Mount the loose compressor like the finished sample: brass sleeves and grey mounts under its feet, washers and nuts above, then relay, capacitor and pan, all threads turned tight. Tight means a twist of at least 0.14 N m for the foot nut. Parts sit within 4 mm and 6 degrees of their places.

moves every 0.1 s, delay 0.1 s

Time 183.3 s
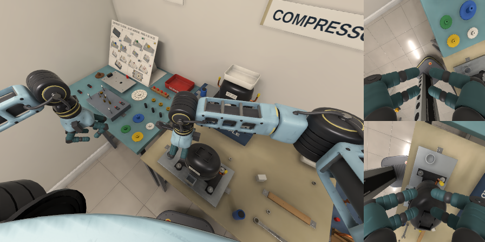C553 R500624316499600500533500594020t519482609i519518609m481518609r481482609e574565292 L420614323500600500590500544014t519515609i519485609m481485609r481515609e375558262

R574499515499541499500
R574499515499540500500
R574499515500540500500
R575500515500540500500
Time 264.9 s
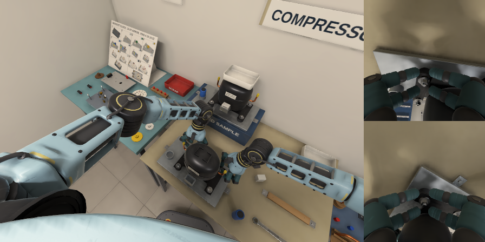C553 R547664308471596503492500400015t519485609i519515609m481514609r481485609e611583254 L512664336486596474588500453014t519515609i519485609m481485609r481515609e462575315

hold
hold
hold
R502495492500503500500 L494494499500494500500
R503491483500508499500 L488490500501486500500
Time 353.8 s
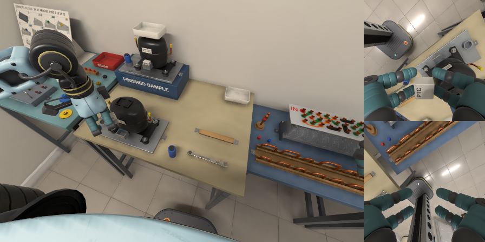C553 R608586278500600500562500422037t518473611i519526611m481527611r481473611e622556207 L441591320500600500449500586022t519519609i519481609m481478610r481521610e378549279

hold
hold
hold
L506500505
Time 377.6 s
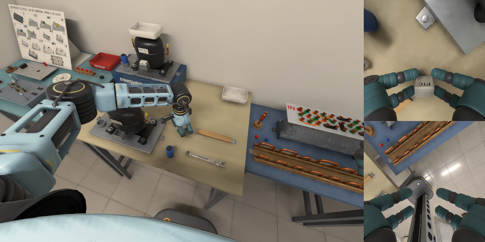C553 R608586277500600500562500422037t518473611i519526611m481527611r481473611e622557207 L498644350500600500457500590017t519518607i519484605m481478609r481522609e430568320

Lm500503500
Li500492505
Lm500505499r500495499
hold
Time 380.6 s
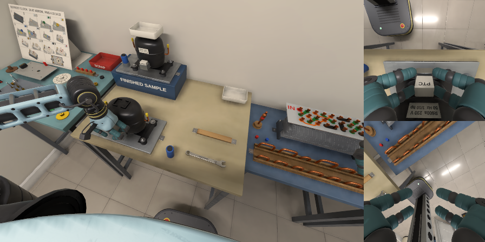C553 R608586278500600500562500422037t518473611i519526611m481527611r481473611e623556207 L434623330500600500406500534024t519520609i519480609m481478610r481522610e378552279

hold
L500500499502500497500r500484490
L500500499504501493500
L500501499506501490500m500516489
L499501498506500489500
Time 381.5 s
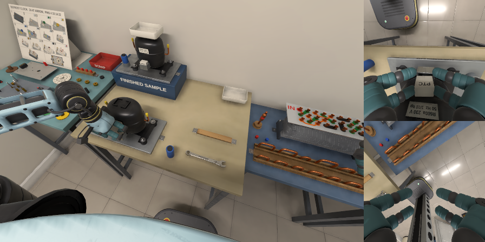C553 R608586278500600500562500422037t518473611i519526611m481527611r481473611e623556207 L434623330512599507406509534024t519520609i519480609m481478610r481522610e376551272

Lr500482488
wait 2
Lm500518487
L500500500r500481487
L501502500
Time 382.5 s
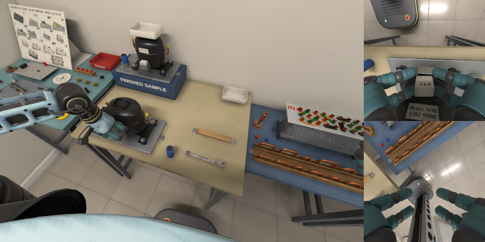C553 R608586278500600500562500422037t518473611i519526611m481527611r481473611e623556207 L434624330513599507407510534024t519520609i519480609m481478610r481522610e376551272

L497501498m500519486
L497500498
L498501498500500501500m500520486r500479485
L499501499499500502500
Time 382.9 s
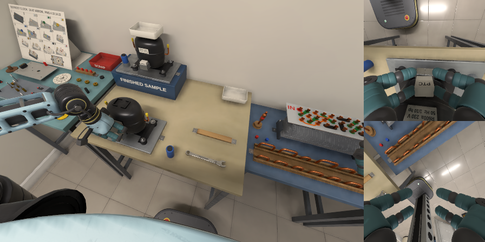C553 R608586278500600500562500422037t518473611i519526611m481527611r481473611e623556207 L433625330513599508407510534024t519520609i519480609m481478610r481522610e376551271

L500502499498500503500m500520485
L501502500497500505500
L501502500497500505500r500479484
L501501500m500521485r500478484
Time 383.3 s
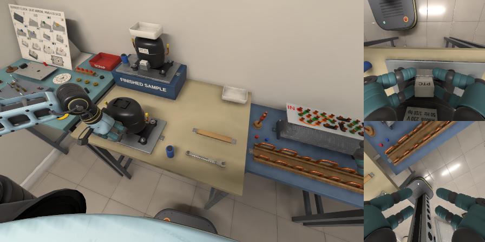C553 R608586278500600500562500422037t518473611i519526611m481527611r481473611e623556207 L433625330510599506406507534024t519520609i519480609m481478610r481522610e376551273

hold
Lm500521484
Lr500478483
hold
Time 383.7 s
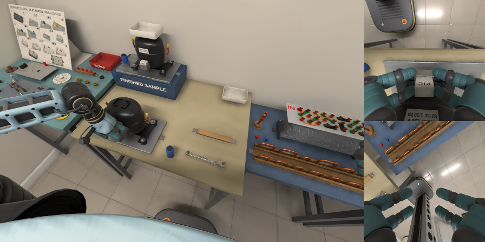C553 R608586278500600500562500422037t518473611i519526611m481527611r481473611e623556207 L433626330507600504406505534024t519520609i519480609m481478610r481522610e377552275

Lm500522484
hold
Lm500522483r500477482
L500500498
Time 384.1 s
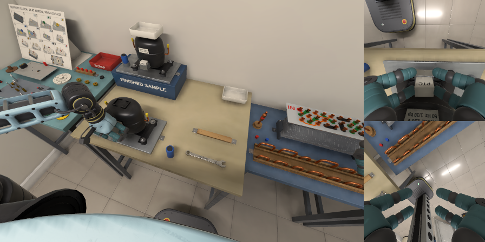C553 R608586278500600500562500422037t518473611i519526611m481527611r481473611e623556207 L433626330507600504406505534024t519520609i519480609m481478610r481522610e377552275

hold
Lm500523483
Lm500523482
Lr500476481
hold
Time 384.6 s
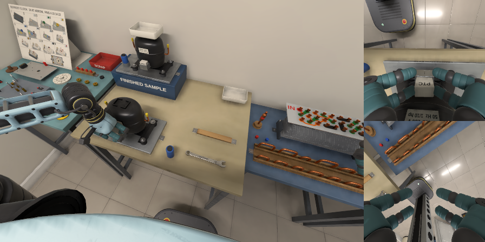C553 R608586278500600500562500422037t518473611i519526611m481527611r481473611e623556207 L433626330507600504406505534024t519520609i519480609m481478610r481522610e377552275

hold
L501502500498500503500
L502504500496500505500m500524481r500476480
L502507500496500505500
L502509500497500504500
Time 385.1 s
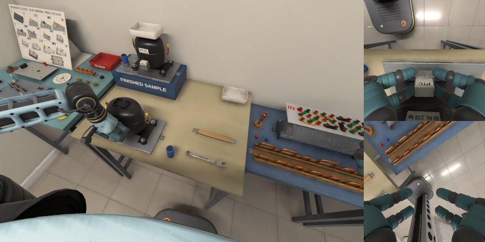C553 R608586278500600500562500422037t518473611i519526611m481527611r481473611e623556207 L434626330504600502406503534024t519520609i519480609m481478610r481521610e377552277

L501508499
L501506499499500501500m500524480r500475479
L500504499
Lm500525480
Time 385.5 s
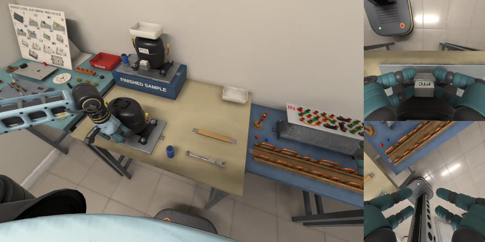C553 R608586278500600500562500422037t518473611i519526611m481527611r481473611e623556207 L434629330501600500406501534024t519520609i519480609m481478610r481521610e379554280

hold
hold
Lt500508504i500492504m500520487r500480486
Lr500480487
Lm500519488r500481487
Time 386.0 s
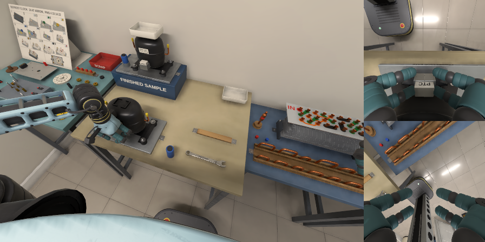C553 R608586278500600500562500422037t518473611i519526611m481527611r481473611e623556207 L434629330501600499406501534027t519522610i519479610m481478610r481521610e379554281

Li500497501m500518489r500482489
Lt500501500m500517490r500483490
Lm500516491r500484491
Lr500485492
Lm500515492
Lm500514493r500487493
Lm500513494r500488494
Lm500512494r500489495
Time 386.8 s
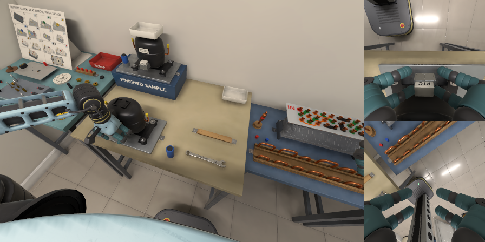C553 R608586278500600500562500422037t518473611i519526611m481527611r481473611e623556207 L434629330501600500406501534040t519528613i519472613m481478610r481522610e379554281

Lm500511495
Lm500510495r500491496
Lm500509496r500492497
Lm500508496r500493498
Lm500507497r500494498
Lm500506497r500495499
Lr500496499
Lm500504498
Lm500503498r500497500
Lr500498501
Lm500502499r500499501
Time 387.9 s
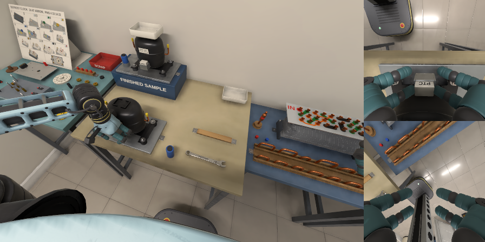C553 R608586278500600500562500422037t518473611i519526611m481527611r481473611e623556207 L434629330501600500406501534040t519528613i519472613m481477611r481523610e379554281

Lm500501500r500500501
Lm500500499r500501501
Lm500499500
L500500499m500499500r500502501
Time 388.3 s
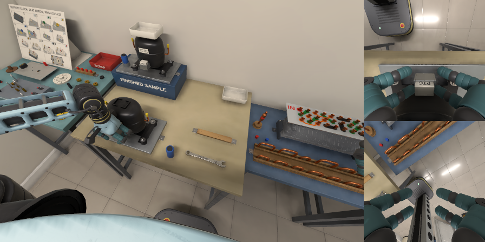C553 R608586278500600500562500422037t518473611i519526611m481527611r481473611e623556207 L434629330501600500406501534040t519528613i519472613m481476611r481524612e379554281

Lm500498501r500502501
Lm500497501r500503501
Lm500497501
Lr500503500
hold
L501495498r500501500
L502485496500501500500
L511481487500509500500m500499500
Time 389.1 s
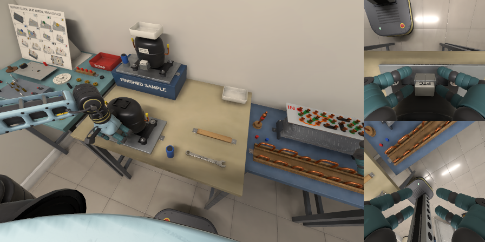C553 R608586278500600500562500422037t518473611i519526611m481527611r481473611e623556207 L434629330501600499406501534040t519528613i519472613m481473612r481528613e379554281

L525484472500524500500
L539490459500538501500
L548496452500547500500
L555500455500552500500e516506533
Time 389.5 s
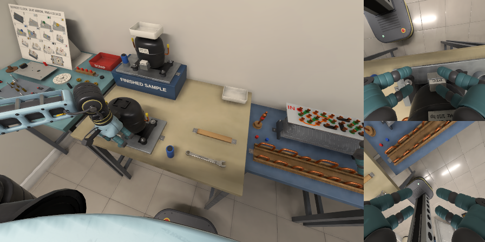C553 R608586278500600500562500422037t518473611i519526611m481527611r481473611e623556207 L440624323501600500415501552040t519528613i519472613m481472612r481528613e379553281

L561502465500555500500e527507549
L566502481500556500500e541509562
L568502498500556500500
L569502512500554499500
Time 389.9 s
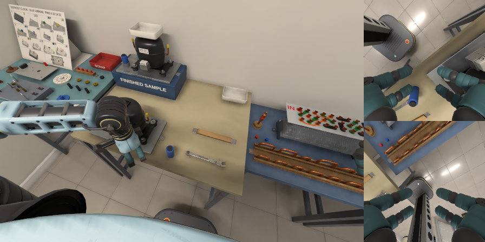C553 R608586278500600500562500422037t518473611i519526611m481527611r481473611e623556208 L459625312499600500458500591040t519528613i519472613m481472612r481528613e386556294

L568502522500551499500
L559505523500543499500
L544510519500532499500
L527512512501520498500
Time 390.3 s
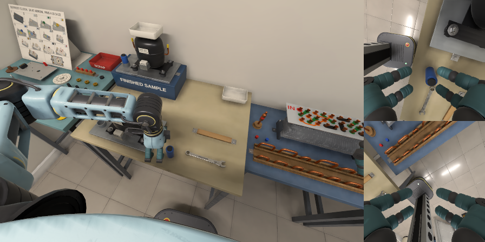C553 R608586278500600500562500422037t518473611i519526611m481527611r481473611e622556207 L480626316499600499513501599040t519528613i519472613m481472612r481528613e405559312

L513510506
hold
hold
hold
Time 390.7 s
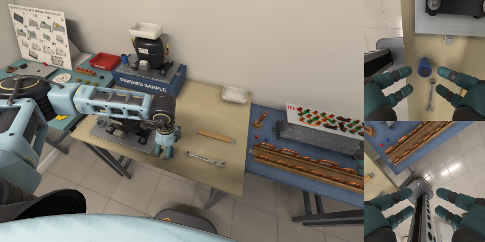C553 R608586278500600500562500422037t518473611i519526611m481527611r481473611e622557207 L487629319500600500530500595040t519528613i519472613m481472612r481528613e411561315

hold
hold
hold
L498499500
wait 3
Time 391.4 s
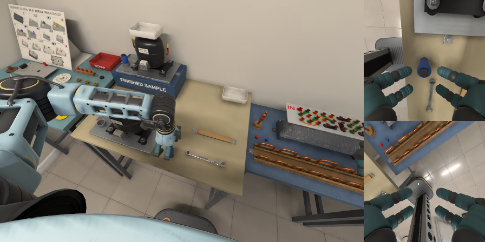C553 R608586278500600500562500422037t518473611i519526611m481527611r481473611e622557207 L487629320500600500530500595040t519528613i519472613m481472612r481528613e411561315

L499506499t500498497i500502497m500503497r500497497
L499513499
L499522499t500497498
L499526499t500497499i500503499m500503499r500497499
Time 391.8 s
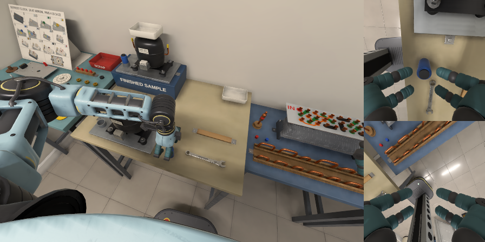C553 R608586278500600500562500422037t518473611i519526611m481527611r481473611e622557207 L487631320500600500530500595036t519526610i519474610m481475610r481526610e411561315

L499524499500500500500t500497499i500504499m500504499r500496499
L499519499i500502499m500502500r500498499
hold
hold
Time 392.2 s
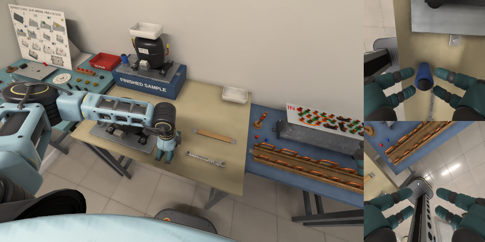C553 R608586278500600500562500422037t518473611i519526611m481527611r481473611e622557207 L487638320500600500530500595030t519523609i519477609m481477609r481523609e412565315

L499502499
hold
hold
hold
Lt500495500i500505500m500505500r500495500
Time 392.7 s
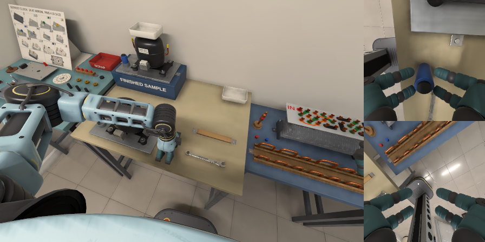C553 R608586278500600500562500422037t518473611i519526611m481527611r481473611e622557207 L487639320500600500530500595030t519523609i519477609m481477609r481523609e413565315

hold
Lt500495500i500505500m500505500r500495500
Lt500495500i500505500m500505500r500495500
Lt500495500i500505500m500505500r500495500
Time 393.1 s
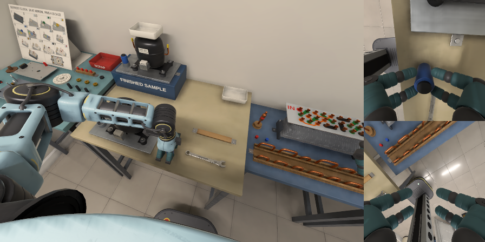C553 R608586278500600500562500422037t518473611i519526611m481527611r481473611e622557207 L487639320500600500530500595020t519517609i519482609m481482609r481518609e413565315

Lt500495500i500505500m500505500r500495500
Lt500495500i500505500m500505500r500495500
Lt500500499i500501500m500501500r500499500
Lt500499498i500502498m500503497r500498498
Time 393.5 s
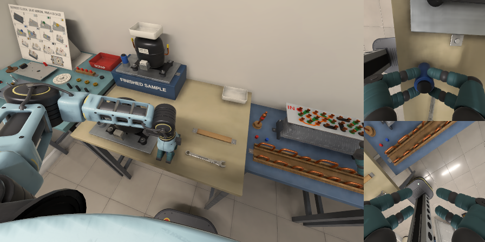C553 R608586278500600500562500422037t518473611i519526611m481527611r481473611e622557207 L487639320500600500530500595009t519512609i519487609m481487610r481514609e413565315

Lt500497497i500505496m500506495r500495496
Lt500495497i500507495m500508494r500493495
Lt500497498i500504497m500505496r500495496
Lt500498499i500503498m500504497r500496497
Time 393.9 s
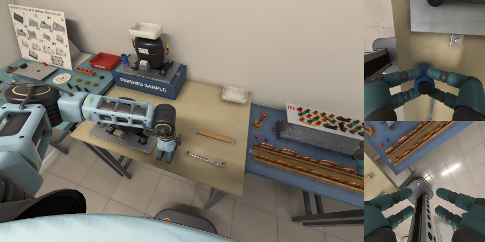C553 R608586278500600500562500422037t518473611i519526611m481527611r481473611e622557207 L487640320500600500530500595006t519511607i519489607m481489608r481512608e413565315

hold
L499498499
L496490499i500504498e497493500
L490481499m500505497r500495497e491487498
L473475497
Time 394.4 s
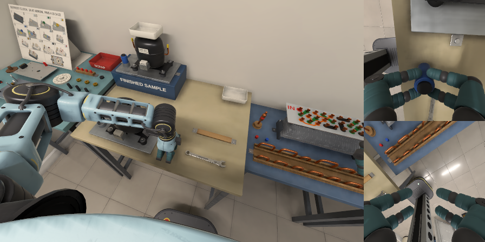C553 R608586278500600500562500422037t518473611i519526611m481527611r481473611e622557207 L487639320500600500530500595006t519511608i519489607m481489607r481512607e412565315

L455474495t500497498
L440476494i500504497
L432478494
L428482494
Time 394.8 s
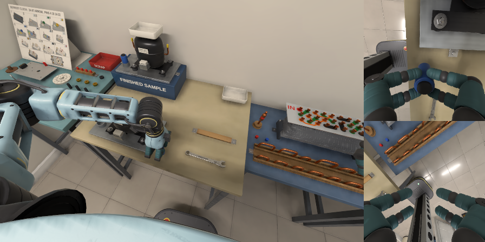C553 R608586278500600500562500422037t518473611i519526611m481527611r481473611e622557207 L478632319500600500530500595006t519511608i519489607m481489607r481512607e401559309

L427486495
L426491496
L426496498500501501500
L425501500
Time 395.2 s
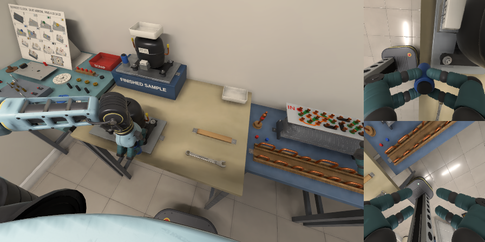C553 R608586278500600500562500422037t518473611i519526611m481527611r481473611e623556207 L456626318501600500530499595006t519511607i519489607m481489607r481512607e383555289

L425505502
L427507510500501501500
L430507519
L437505533500502501500
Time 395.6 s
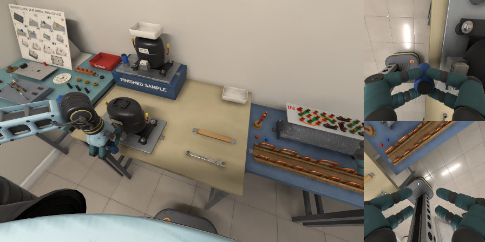C553 R608586278500600500562500422037t518473611i519526611m481527611r481473611e623556207 L433627319501600500531500595006t519511607i519489607m481489607r481512607e375551269

L445502545
L457500557
L467498564
L475496568
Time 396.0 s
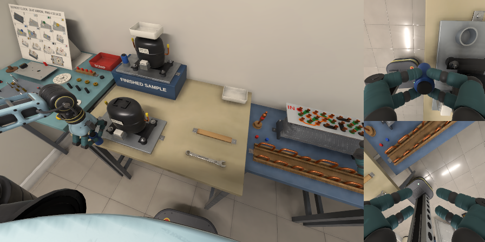C553 R608586278500600500562500422037t518473611i519526611m481527611r481473611e623556208 L413628329501600499532500595006t519511607i519489607m481489607r481512607e375551269

L481497567
L487502555e516505543
L491507539501501501500e515503533
L495507522
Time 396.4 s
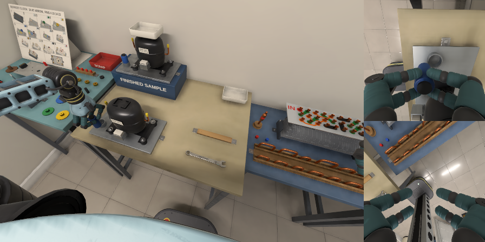C553 R608586278500600500562500422037t518473611i519526611m481527611r481473611e623556207 L405628352501600499533501595006t519511607i519489607m481489607r481512607e380553282

L498504511
hold
hold
hold
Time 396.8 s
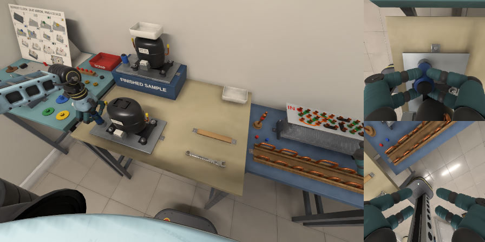C553 R608586278500600500562500422037t518473611i519526611m481527611r481473611e623557207 L404630358500600499534501594006t519511607i519489607m481489607r481512607e382554287

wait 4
L501499499
hold
hold
hold
L502500498
L502502497
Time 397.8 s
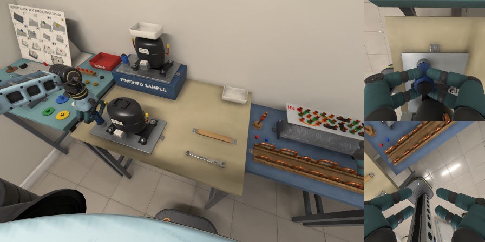C553 R608586278500600500562500422037t518473611i519526611m481527611r481473611e623557207 L404630358500600500534500594006t519511607i519489607m481489607r481512607e382554288

L502502497
L501502497
hold
hold
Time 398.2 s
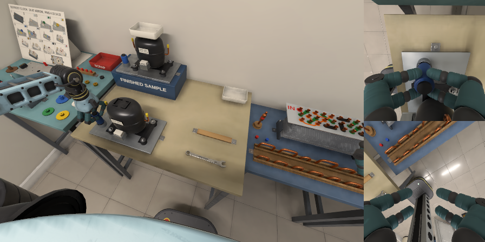C553 R608586278500600500562500422037t518473611i519526611m481527611r481473611e623557207 L404631357500600500533500594006t519511607i519489607m481489607r481512607e382554288

hold
L500500500
L500501500
hold
L500502500
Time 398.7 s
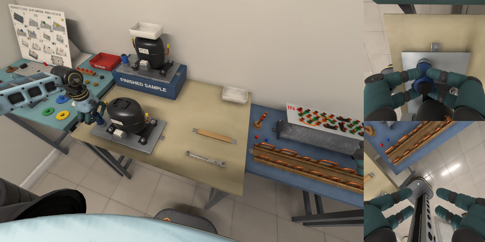C553 R608586278500600500562500422037t518473611i519526611m481527611r481473611e623557207 L404632357500600500534500594006t519511607i519489607m481489607r481512607e382554288

L500502499
L500502499
L500503499
L500503499
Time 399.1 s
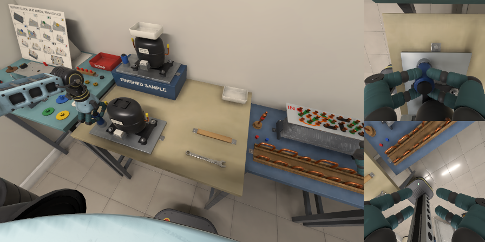C553 R608586278500600500562500422037t518473611i519526611m481527611r481473611e623557207 L404632357500600500533500594006t519511607i519489607m481489607r481512607e382554288

hold
L500501499
hold
hold
hold
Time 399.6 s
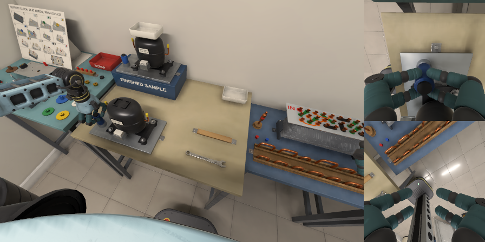C553 R608586278500600500562500422037t518473611i519526611m481527611r481473611e623557207 L404633358500600500533500594006t519511607i519489607m481489607r481512607e383554288

L501504499
L501509499
L500511499
L500510499
hold
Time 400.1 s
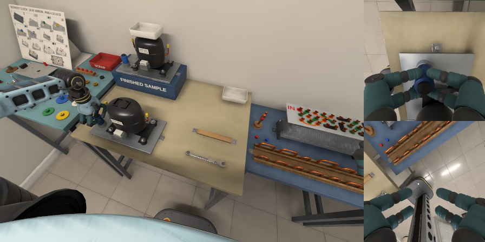C553 R608586278500600500562500422037t518473611i519526611m481527611r481473611e623557207 L404636357500600500533500594006t519511607i519489607m481489607r481512607e383555289

L500503499
hold
hold
Lt500498499i500503498m500503498r500496497
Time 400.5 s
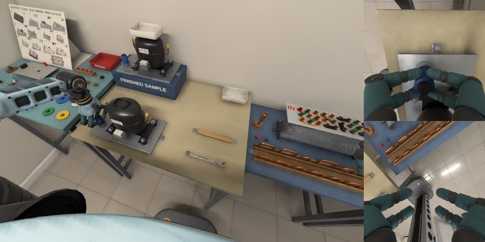C553 R608586278500600500562500422037t518473611i519526611m481527611r481473611e623557207 L404637358500600500534500594006t519511607i519489607m481489607r481512607e383555289

Lt500499499i500501499m500501499r500499499
Lt500501500i500499500m500499500r500501500
Lt500503500i500497500m500497500r500503500
Lt500505500i500495500m500495500r500505500
Lt500511501i500490501m500490501r500510501
Lt500511501i500489501m500490501
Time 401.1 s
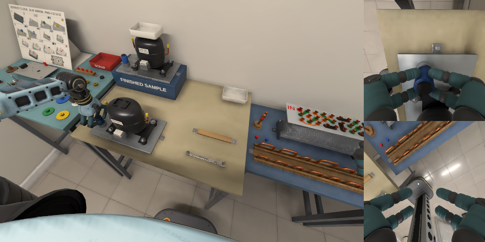C553 R608586278500600500562500422037t518473611i519526611m481527611r481473611e623556207 L405637358500600500534500594014t519515607i519485607m481485608r481515607e383555289

Lt500506501i500494501m500494501r500505501
Lt500501501i500498501m500499501
Li500501501
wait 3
L500492499
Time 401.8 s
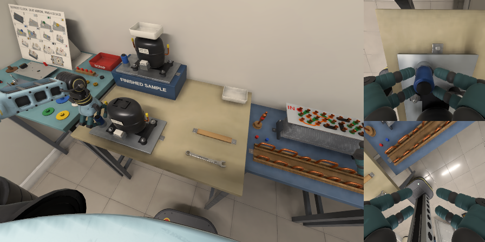C553 R608586278500600500562500422037t518473611i519526611m481527611r481473611e623557207 L404637358500600500533500594028t519522609i519478609m481478609r481522608e383555289

L500483499
L500469499
L501457499
L500447499
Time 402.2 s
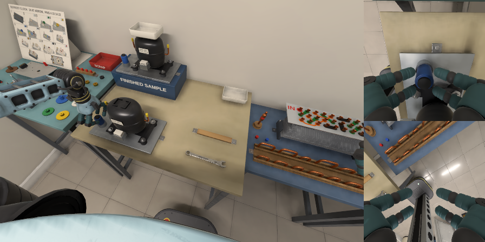C553 R608586278500600500562500422037t518473611i519526611m481527611r481473611e623557207 L404635357500600500533500594028t519522609i519478609m481478609r481522608e382554288

L500442499
L500442499
L500446499
L500463499
